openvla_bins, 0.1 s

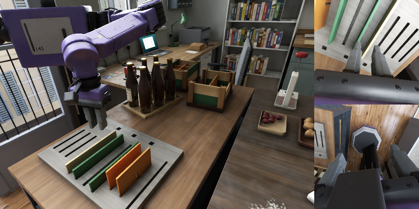R -670 -209 506, 4 87 48, -97 -7 21, 94. L -177 58 554, 5 87 49, -95 -11 28, 24. Base. Camera 446, -4 -88 -48

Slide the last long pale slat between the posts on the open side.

128 128 128 128 128 128 255 117 141 126 129 141 135 65 128 128 128
